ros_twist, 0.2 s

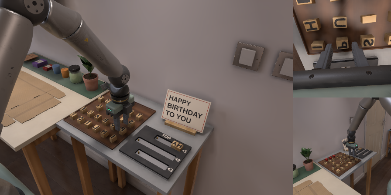R 525 -8 50, 0 0 -100, 100 -2 0, 38. Base. Camera 15 -483 645, 68 48 -56, 58 -81 2

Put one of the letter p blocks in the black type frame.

twist: {linear: {x: 0.004, y: 0.001, z: -0.066}, angular: {x: 0.00, y: 0.00, z: 0.00}}
gripper: {position: 0.038}
cmd_vel: {linear: {x: 0.000, y: 0.000}, angular: {z: 0.00}}
